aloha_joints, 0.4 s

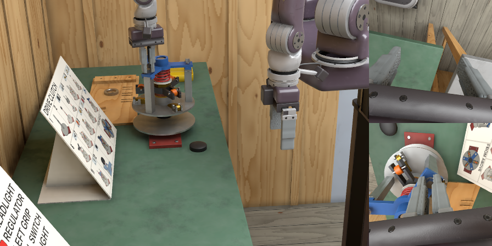R joints 0 36 25 79 1 39 78, 511 -186 241, 0 1 -100, 98 21 0, 12. L joints 40 11 26 136 -1 6 -39, 230 330 250, 0 0 -100, 0 100 0, 94. Torso joints 835. Base. Camera 537 1544 856, -7 -90 -42, -100 9 -3
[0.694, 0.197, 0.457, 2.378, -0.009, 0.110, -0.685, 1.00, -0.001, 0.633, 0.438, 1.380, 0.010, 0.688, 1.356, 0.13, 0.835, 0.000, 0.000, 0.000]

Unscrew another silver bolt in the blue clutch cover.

[0.695, 0.195, 0.457, 2.380, -0.009, 0.109, -0.686, 1.00, -0.002, 0.633, 0.440, 1.376, 0.007, 0.696, 0.408, 0.00, 0.835, 0.000, 0.000, 0.000]
